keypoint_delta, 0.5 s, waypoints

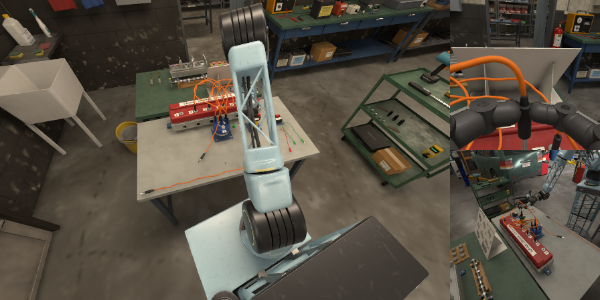R 105 648 981, -7 15 99, 100 -2 7, 7, tips 0 -16 156, 30 95 176, 0 14 159, -30 99 175. Base. Camera 974, 0 81 59, 100 0 0

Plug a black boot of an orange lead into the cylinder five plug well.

R463596552541470506527471499t500518490i500500500m500470480r500500500 B500500500
